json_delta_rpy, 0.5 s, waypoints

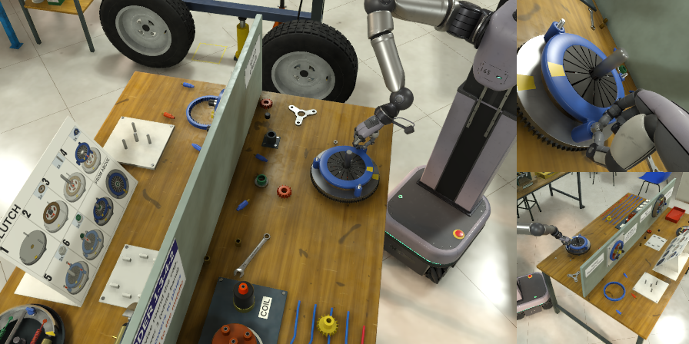R 473 -195 76, 4 -2 -100, 88 -48 4, 2, tips 13 27 90, 16 47 91, 5 37 57, -8 34 51. Base. Camera 1463 282 1244, -46 -43 -78, -69 73 0

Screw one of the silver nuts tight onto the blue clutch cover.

{"arm": {"position": {"x": -3.3, "y": 3.6, "z": 0.8}, "rotation": {"roll": -0.1, "pitch": -0.7, "yaw": -69.4}, "grip": 0.00, "thumb": {"thumb_x": 2.8, "thumb_y": 6.8, "thumb_z": -2.2}, "index": {"index_x": 1.0, "index_y": -5.1, "index_z": -2.0}, "middle": {"middle_x": 0.0, "middle_y": 1.0, "middle_z": -4.3}, "ring": {"ring_x": 0.0, "ring_y": 1.0, "ring_z": -3.5}}, "base": {"forward": 0.1, "left": -0.1, "turn_left": 0.0}}
